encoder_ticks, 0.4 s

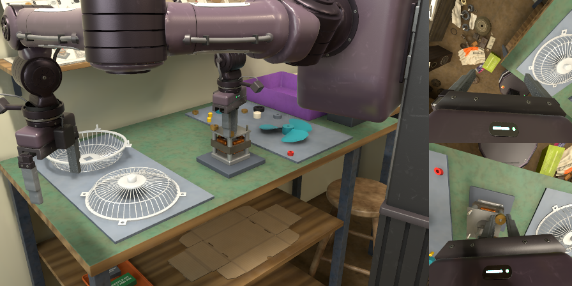R joints 92 26 -107 108 -74 -3 167, 405 -70 125, 0 0 -100, -7 100 0, 24. L joints 114 76 -119 93 -84 5 125, 443 462 196, 0 0 -100, 33 -95 0, 110. Torso joints 780. Base. Camera -218 866 589, 54 -74 -41, -81 -58 -1
3099,2348,835,3281,1200,2017,3952,24,3343,2908,697,3107,1094,2110,3474,110,780,0,0,2048

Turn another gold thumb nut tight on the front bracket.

3099,2347,835,3279,1200,2017,3951,39,3343,2908,697,3107,1094,2110,3474,110,780,0,0,2048
